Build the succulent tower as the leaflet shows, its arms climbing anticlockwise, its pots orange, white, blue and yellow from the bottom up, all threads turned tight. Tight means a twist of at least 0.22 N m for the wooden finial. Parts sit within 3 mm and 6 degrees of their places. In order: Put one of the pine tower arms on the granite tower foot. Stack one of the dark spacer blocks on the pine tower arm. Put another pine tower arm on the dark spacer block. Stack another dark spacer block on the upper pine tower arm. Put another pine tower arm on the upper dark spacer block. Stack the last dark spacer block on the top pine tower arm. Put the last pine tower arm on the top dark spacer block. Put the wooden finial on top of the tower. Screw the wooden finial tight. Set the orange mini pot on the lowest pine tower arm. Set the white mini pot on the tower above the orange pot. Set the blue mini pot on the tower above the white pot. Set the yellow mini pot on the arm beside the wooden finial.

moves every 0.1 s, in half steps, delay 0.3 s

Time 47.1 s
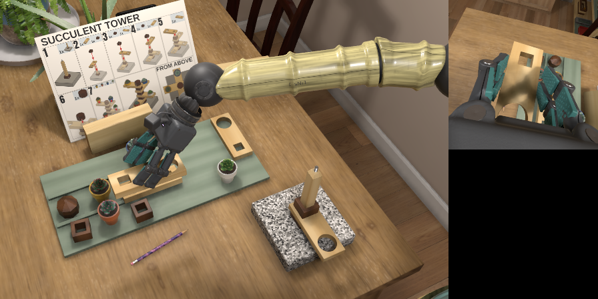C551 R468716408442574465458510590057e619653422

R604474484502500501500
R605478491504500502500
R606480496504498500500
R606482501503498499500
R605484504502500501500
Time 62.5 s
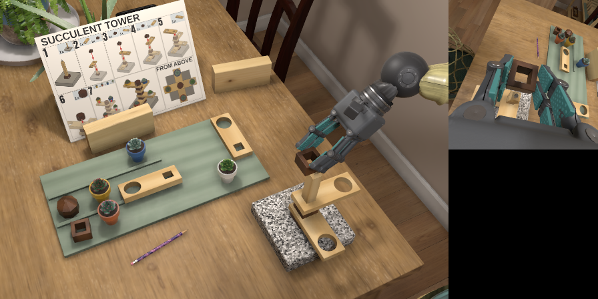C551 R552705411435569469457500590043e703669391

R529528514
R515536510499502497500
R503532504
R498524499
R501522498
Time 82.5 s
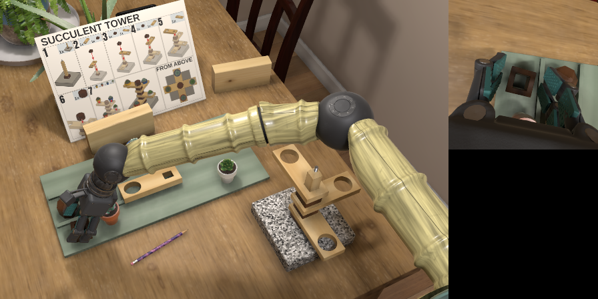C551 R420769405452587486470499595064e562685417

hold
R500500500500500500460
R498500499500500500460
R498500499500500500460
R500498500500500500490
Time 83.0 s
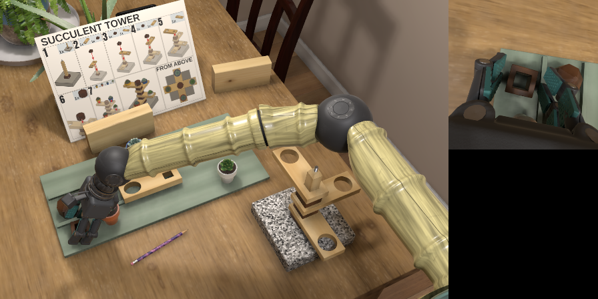C551 R420770405452587486470499596058e562686417

R501498498500500500490
R500500500500500500490
R500500500
hold
hold
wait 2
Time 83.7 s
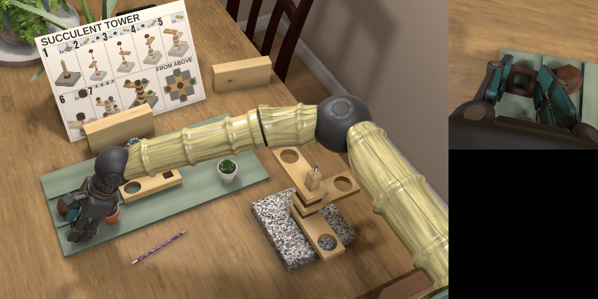C551 R420770405452587486470499596043e562686417

R500480500
R500458500
R501444498
R501444498
R504442500
R511438501
R521432499
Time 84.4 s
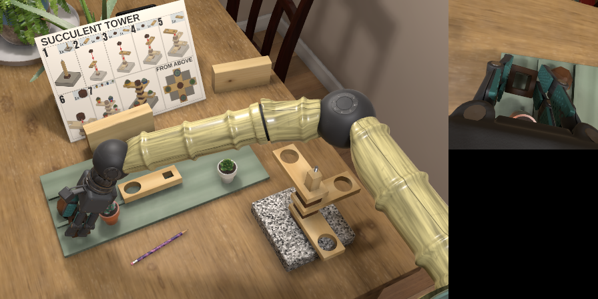C551 R420761405452587486470499596043e564680417

R531428500
R548430501498498499500
R563432504
R575436506500496500500
R584438505
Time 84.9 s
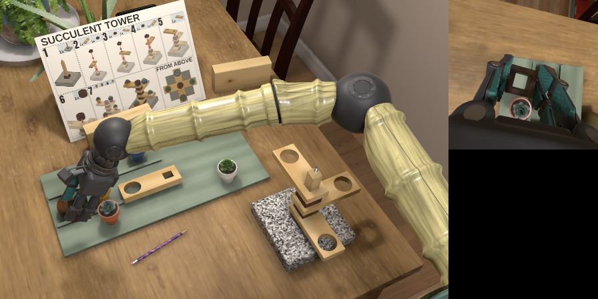C551 R425743405452587486470499596043e573669419

R589442505
R589444505499496497500
R591448504
R593452505498496499500
R595454506498496499500
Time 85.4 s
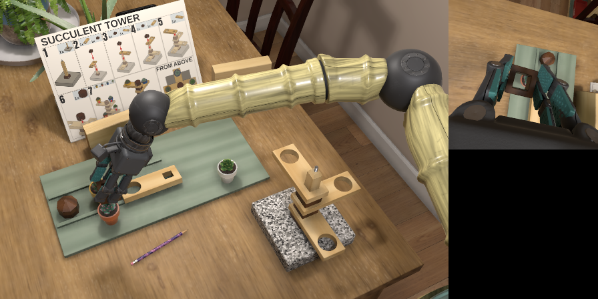C551 R447726407452586485469498595043e596659423

R598458505
R598462505499496497500
R598466505
R599470506498496499500
R602470505498496499500
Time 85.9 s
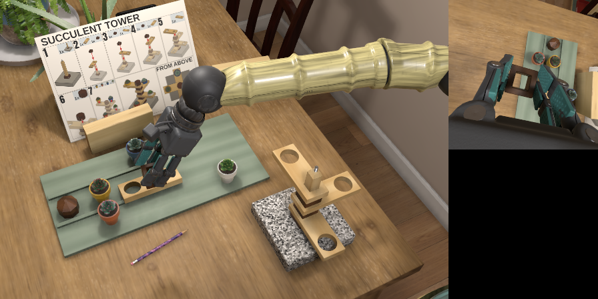C551 R473713408452586484466499594043e623654422

R602474505499496497500
R602478505499496497500
R604484506499496497500
R606488507
R606494507498496499500
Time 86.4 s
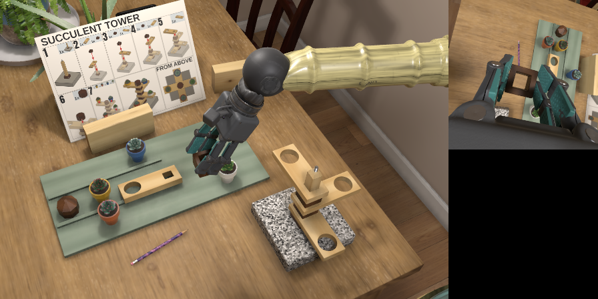C551 R501705409453587482463499593043e651655418

R604500506
R603504508501496498500
R604506506501496498500
R599508506499496497500
R590510506499496497500
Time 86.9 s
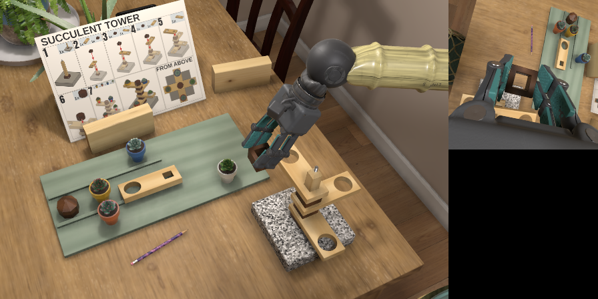C551 R530702411453586481461499592043e678661407

R566510506
R543508503
R520506501
hold
R500500500
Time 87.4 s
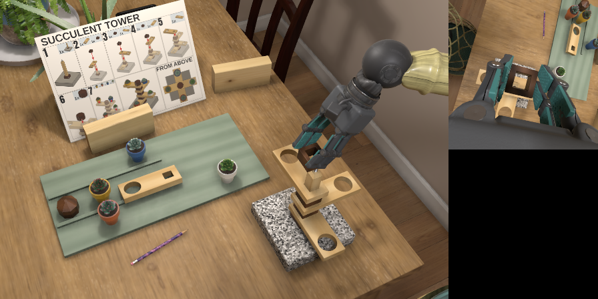C551 R553704412454587480458499591043e696667396

hold
hold
hold
R500518500499498502500e502516501
R500534500
R499536502
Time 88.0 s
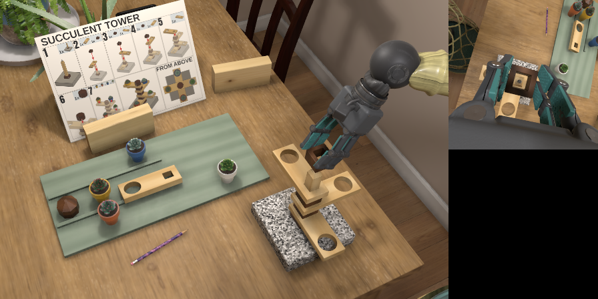C551 R555705412455587479458500591043e697667396

R499528502
R498524499
R499522497
R498522499
R500524500
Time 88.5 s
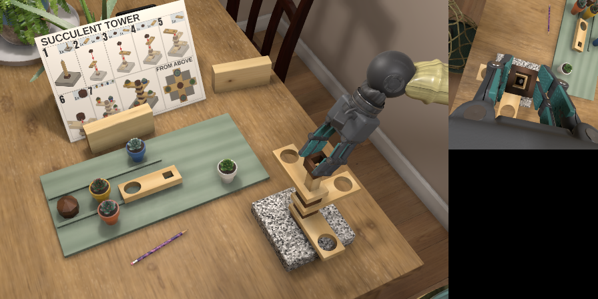C551 R555713413454586478457500590043e697671396

R499538497
R499548497
R499544497
R499532497
R499520497
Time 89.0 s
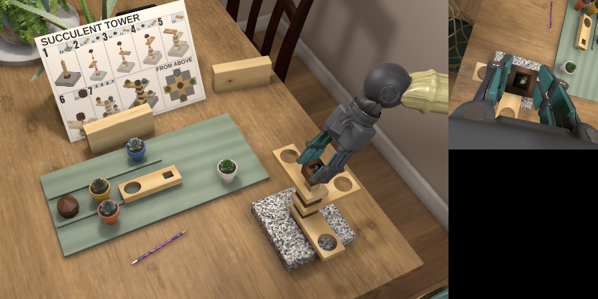C551 R555721413454586479457499590043e698674396

R499516497
hold
hold
hold
R498500499
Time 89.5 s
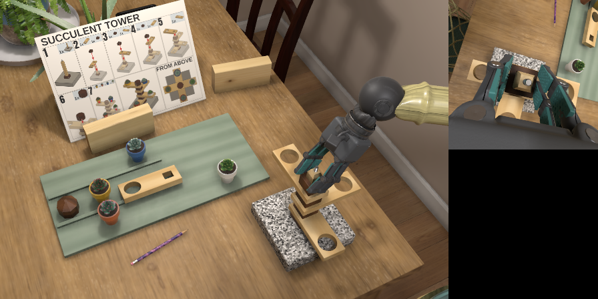C551 R555728413454586479457500590043e698675397

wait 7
R498500499500500500513
hold
hold
hold
hold
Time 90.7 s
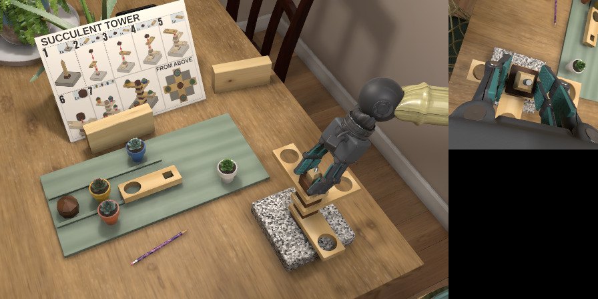C551 R555728413454586479457500590057e697675397

hold
R501478498
R499456497
R496444498
R493442501
R477442506497500501500
R456448512496500505500
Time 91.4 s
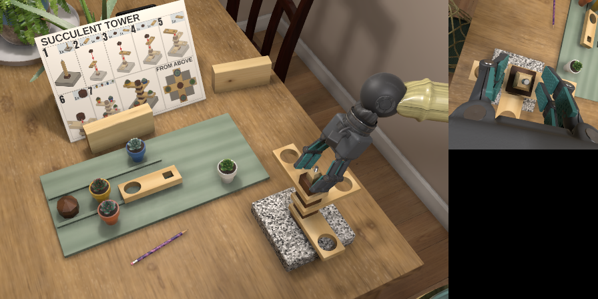C551 R555722412454586479457500590057e697673396

R430470521493500505500
R411494528490502506504
R400512531490502506500
R399520533491502509510e416508550
R399528533491502509500e415516547
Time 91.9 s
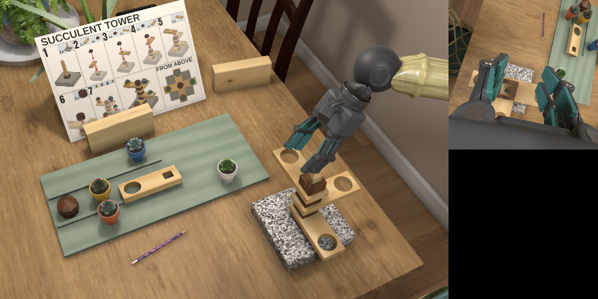C551 R543710416452584475457502590057e685667405

R400534531491502509506e414522545
R400538531491502509500
R402540532492502507500
R404544533492502507500
R404546533491500509500
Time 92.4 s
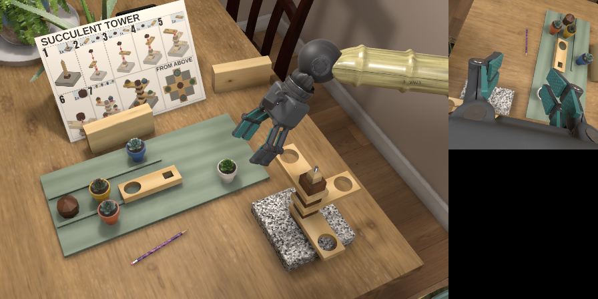C551 R515717426446578468458508590075e661671418

R405550531491500509500
R407554530492502507500
R410558530492502507500
R411560528492502507500
R413562529492502507500
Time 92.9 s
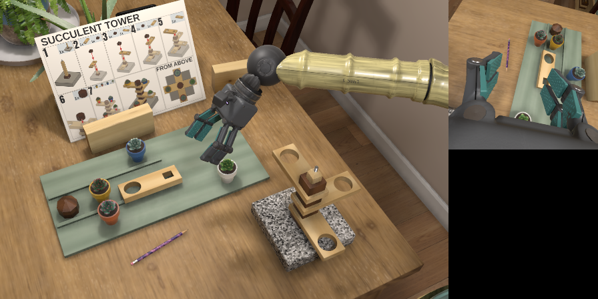C551 R489729435442571461457514589075e636681426

R420566528494502508500
R438574521495502506500
R460580514
R480568508
R495548502
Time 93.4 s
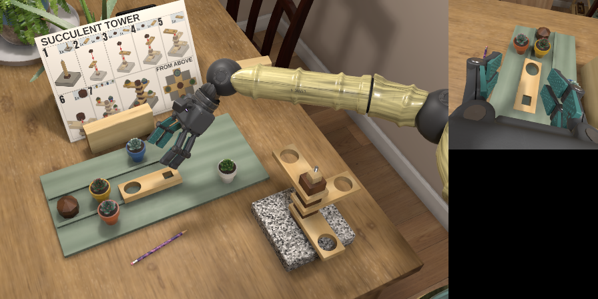C551 R466746442437564455456519588075e613697427

R502524501
R503508499
hold
hold
hold
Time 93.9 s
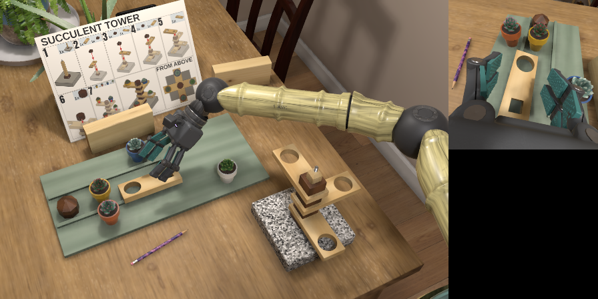C551 R462759444437563455456519588075e609703427

hold
hold
R500500500
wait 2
R491516496496500498500
R485532490
R485540490496502498500
R492536494
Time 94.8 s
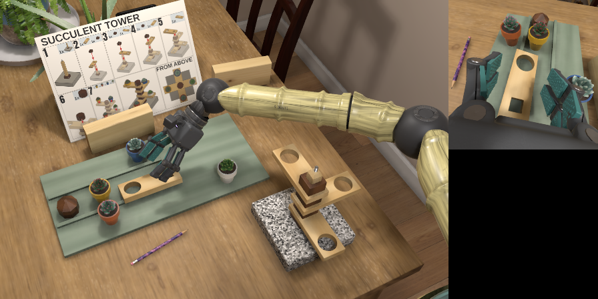C551 R462760444437563455457520588075e609704427

R498526499
R500518500
R498510499
hold
hold
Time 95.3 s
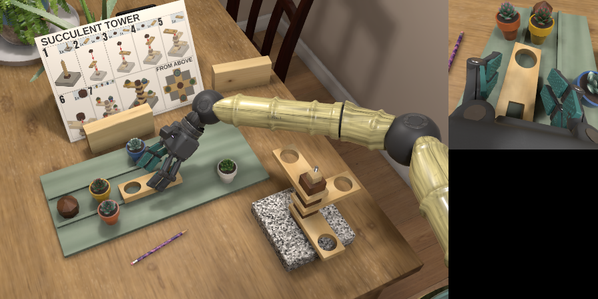C551 R460769442437563454458521588075e606709426

R501500498500500500460
R501500498500500500460
R500500500500500500460
R500498500500500500460
R500498500500500500490
